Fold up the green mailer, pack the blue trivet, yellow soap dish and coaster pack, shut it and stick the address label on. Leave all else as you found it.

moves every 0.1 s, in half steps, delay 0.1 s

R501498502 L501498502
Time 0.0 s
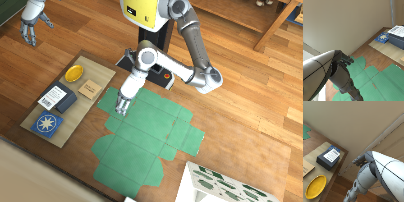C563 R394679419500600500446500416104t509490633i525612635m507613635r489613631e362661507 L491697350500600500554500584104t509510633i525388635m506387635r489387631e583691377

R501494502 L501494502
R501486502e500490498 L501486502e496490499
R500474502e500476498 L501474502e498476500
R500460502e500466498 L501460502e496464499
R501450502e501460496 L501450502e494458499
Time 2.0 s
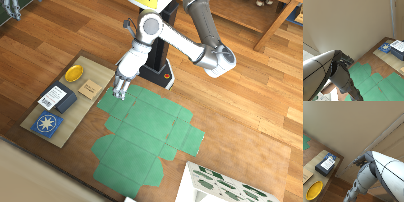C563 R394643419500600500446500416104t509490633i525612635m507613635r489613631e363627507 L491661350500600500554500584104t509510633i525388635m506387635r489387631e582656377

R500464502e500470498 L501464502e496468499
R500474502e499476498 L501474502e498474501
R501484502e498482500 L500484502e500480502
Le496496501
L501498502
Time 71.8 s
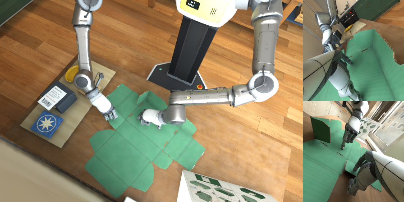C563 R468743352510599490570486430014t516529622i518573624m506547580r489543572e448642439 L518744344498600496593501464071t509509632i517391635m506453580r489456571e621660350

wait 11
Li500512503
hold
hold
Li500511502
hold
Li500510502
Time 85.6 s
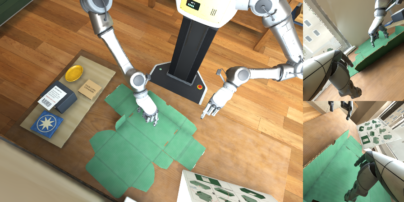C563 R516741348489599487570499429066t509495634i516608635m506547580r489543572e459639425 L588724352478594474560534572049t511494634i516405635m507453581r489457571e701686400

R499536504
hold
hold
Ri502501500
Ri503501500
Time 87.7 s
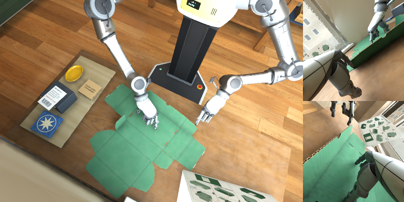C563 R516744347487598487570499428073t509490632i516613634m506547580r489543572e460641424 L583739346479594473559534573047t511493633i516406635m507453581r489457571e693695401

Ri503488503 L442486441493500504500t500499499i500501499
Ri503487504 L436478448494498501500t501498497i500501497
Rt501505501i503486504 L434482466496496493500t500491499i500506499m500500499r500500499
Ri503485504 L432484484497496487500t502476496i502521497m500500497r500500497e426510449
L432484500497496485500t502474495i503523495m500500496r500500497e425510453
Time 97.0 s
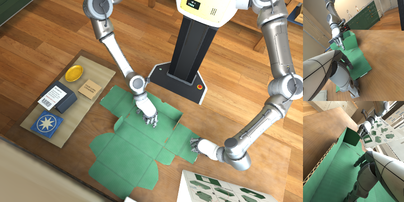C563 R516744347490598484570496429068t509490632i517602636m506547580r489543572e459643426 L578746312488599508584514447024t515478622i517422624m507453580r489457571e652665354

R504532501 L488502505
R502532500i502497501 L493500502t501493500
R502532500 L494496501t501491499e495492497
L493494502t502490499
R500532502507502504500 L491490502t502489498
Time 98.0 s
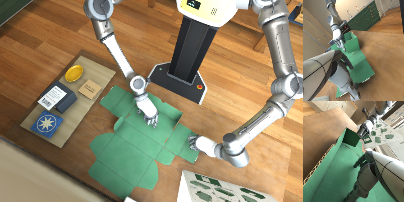C563 R517743347491598484570495429067t509489632i516597637m506547580r489543572e459644426 L576742313489599507584513447030t514483623i517422624m507453580r489457571e653662353

Ri503503500 L484482508t503482496
L483482510t503481496
R497532505 L481482510t504480496
Ri504503500 L478482513t504479496
R495532505i504503500 L476482515t504479496
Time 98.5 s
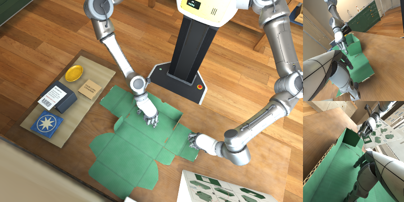C563 R517743347491598484570495429066t509490632i516598637m506547580r489543572e459644426 L575736314489599507584513447028t514482622i517422624m507453580r489457571e655659352

R494532507 L473484516t504478496
R494532507 L471488518t504479496
R494532507 L468492521
R494532507 L473498520t503485499
L482506516t501491500
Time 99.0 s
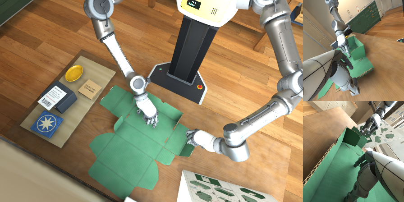C563 R516743347490598485570496429066t509492633i517601636m506547580r489543572e459643426 L569729317489599506584513447012t517466618i517422624m507453580r489457571e655657352

Lt500499502
Ri503499501 Lt499506504
Ri503498501 Lt498510505
Lt497513505
Lt497514505
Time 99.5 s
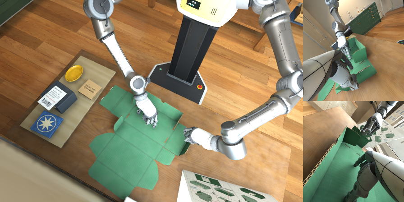C563 R516743347490598485570496428065t509493633i517601637m506547580r489543572e459642426 L568729318488599507584514447009t518463618i517422624m507453580r489457571e655657352

Lt497514505
Lt497512505
Ri502498501 L496514501t498509505
Lt499504504
Lt500498503
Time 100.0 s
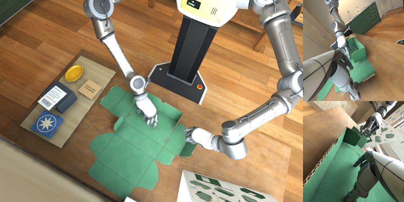C563 R516743347490598485570496429065t509492633i517600637m506547580r489543572e459643426 L569730318489599507584513447033t514487623i517422624m507453580r489457571e655657352

Ri502500500 Lt501492502
Ri502501500 Lt502488500
Ri503502500 Lt502488499
Lt501495497
Ri502502500
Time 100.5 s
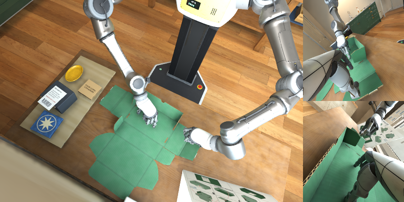C563 R516743347490598485570496429065t509493633i517601637m506547580r489543572e459642426 L568731319488599508584514447024t515478624i517422624m507453580r489457571e655657352

Ri502503499
Ri502504499
Ri502505499
hold
hold
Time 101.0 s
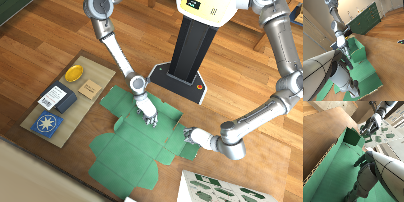C563 R516743347489598485570497429065t509493633i517602637m506547580r489543572e459642426 L568731319488599508584514447023t515477622i517422624m507453580r489457571e655657352

hold
Ri502505499
hold
Ri502506499
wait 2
Ri502504499
Ri503503499
Ri503503499
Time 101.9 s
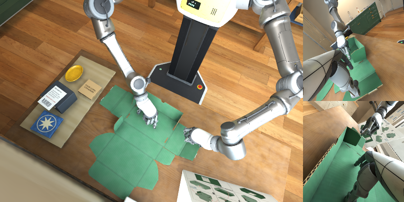C563 R516744347489598486570498429067t509493633i516606636m506547580r489543572e460641425 L568731318488599508584514447023t515477622i517422624m507453580r489457571e655657352

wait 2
Ri502501500
Ri502500501
Ri502498501
hold
R498530508 L500502502 B501500500
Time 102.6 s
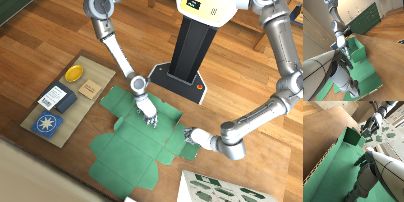C563 R516744347489598486570498429067t509493633i516606636m506547580r489543572e460641425 L568731318488599508584514447023t515477622i517422624m507453580r489457571e655657352

R499530514 L502500507 B504500500
R502530519i503498501 L505500514e512492501 B507500500
R505530524i503497501 L506502518 B509501499
R506530526i503496501 L509502521 B511501499
R509530531 L511500523 B513501499
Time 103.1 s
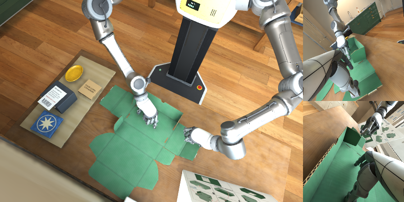C563 R516744347488598486570498429067t509493633i516606636m506547580r489543572e457642423 L568731319488599507583514447023t515477622i517422624m507453580r489457571e657656349

R509530533502500499500 L512500528 B514500499
R510530535i503496501 L512500528 B515500499
R510530537i503495502 L512500528 B515501500
R508530535i503494502 L512500528 B515501500
R509530533i503493502 L512500526 B514501499
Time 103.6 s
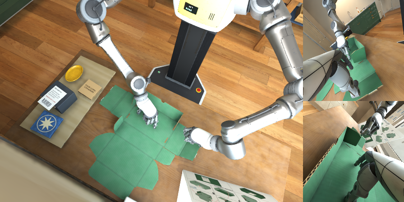C563 R516744347489598486570498429067t509493633i516606636m506547580r489543572e451643419 L568731319488599507583514447023t515477622i517422624m507453580r489457571e661655344

R507530530i503494501 L509500521 B512501499
R504530526i503495501 L506500518 B509500499
R501530521 L505500515 B507500500
R498530516 B504500500
hold
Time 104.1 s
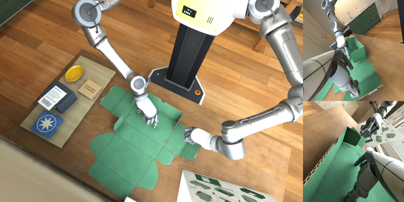C563 R516744347489598486570498429067t509492633i516606636m506547580r489543572e448644417 L568731319488599507583514446023t515477622i517422624m507453580r489457571e663655341

L500500502
Ri503494502 Le497494497
Ri503493502
hold
hold
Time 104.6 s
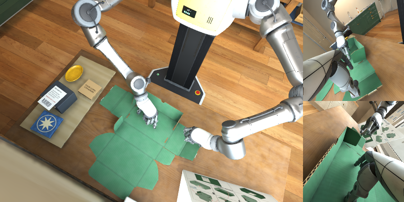C563 R516744347489598486570498429067t509493633i516605636m506547580r489543572e448644416 L568731319488599508583514446023t515477622i517422624m507453580r489457571e662654340

R498500500500500500500i503494501
Ri503495501
Rt500500501 L500498502
Rt500497500i501499500
Rt499497500
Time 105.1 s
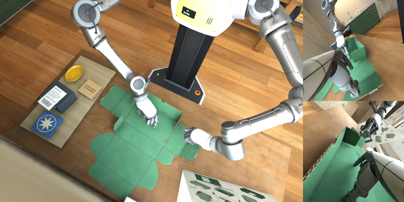C563 R516743347489598485570497429065t509494634i519603637m506547580r489543572e448644417 L568731318488599508583514446023t515477622i517422624m507453580r489457571e663653341

Ri500498501
Rt500499500
hold
R499508504i499499500
R497522505502500500500i499501499 L500500500
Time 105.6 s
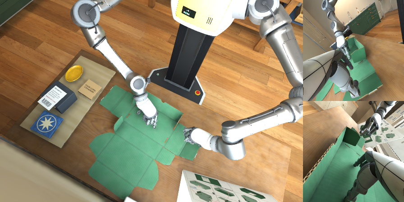C563 R516743347489598485570497429067t509491633i518602637m506547580r489543572e448644417 L568731319488599508583514446023t515477622i517422624m507453580r489457571e663653341

R496528507504500501500t500499500i499503499 L514504491497498503500
R494528507i500506498 L542512477491496512500
R495528505i501507498 L559528469487496520500t500501500i500501500
Ri501509498 L552544471491498520500t500497499i501504499r500500499
Ri502510497 L527552484498498516500t500500499i500501500r500499500
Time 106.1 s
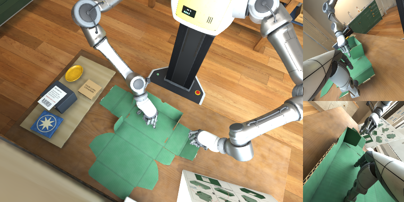C563 R516744347489598485571497430068t509490633i515602637m506547580r489543572e448645417 L577734314478598501583519447023t515477622i517422624m507453580r489457571e671658346

Ri502511497 L496550501502498511500t500499500i500501500r500499500e490538508
Ri502511496 L473528516500500502500t500492499i501508498m500500499r500500499
Ri502511496 L457488525493500488500t500500501i500501500m500500501r500501500
Ri502511496 L452462528485500476500t501498500i500499500
Ri503511496 L450458527481500469500t500497501m500500501r500500501
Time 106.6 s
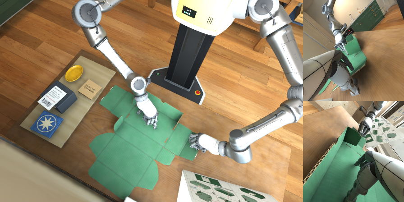C563 R516744347488598486571498429071t509490633i515608635m506547580r489543572e449644416 L574741315476597500582521447015t516472622i518428622m507453580r489457570e668661346

L462466522480500471500t501493499i501506499m500500499r500499500
Ri503511496 L479478509481500475500t501483496i503518494m500500497r500499497
L496490501488500483500t502475491i505526488m500500496r500500497
Ri503510496 Lt502475489i504523487m500500496r500500497
Ri504510497 L500500502499500498500t501480492i502514493m500500497r500500497
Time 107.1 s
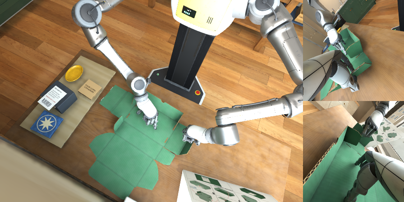C563 R516744347488598487570499429072t509491633i516611635m506547580r489543572e449643415 L568734318499599484584492446000t518459619i522442617m507453577r489456568e663649339

Lt502478491i502518492m500500497r500500497
Lt502479491i502518492m500500497r500500497
Rt500501500i502502499 Lt502477489i503519489m500500497r500499497
Ri502501500 Lt503475487i505521487m500500497r500499497
Ri502499501 Lt503474487m500500497r500499497
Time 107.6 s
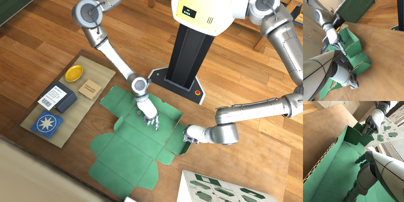C563 R516744347487598488570500429076t509490633i517619632m506547580r489543572e450642414 L568734318499599484584492446000t518458621i520443619m507453573r489456564e663649340

Ri501497501 L498490501500500500500t503474487i504521487m500500497r500499497
Ri501496502 L495472503503500505500t503474487m500500497
Rt500502500i501495502 L488454507506500510500t503474486m500499498r500499499e508480500
Ri501493503 L478440513509498514500t503474485m500499498e508480500
Ri501492503 L466438521511498515500t503474485e504484499
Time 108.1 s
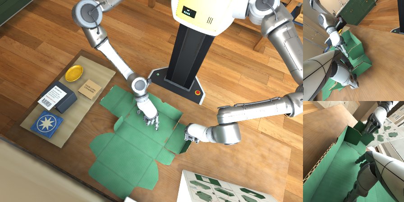C563 R516744347487598487570500429077t509489632i517618632m506547580r489543572e450643415 L566728320494599487584498446000t518459622i520444621m507452569r489454560e665646340

Rt500504501i501491503 L459442527511500515500t503474486i505521485e497492497
Ri501490503 L451450531511500515500t503474486e491498496
Rt501506501i501489503 L447456532510500517500t503474485e487506495
Ri501488504 L446464534508500516500t503474485i505520484e481510493
Ri502487504 L446472534509500514500t503474485
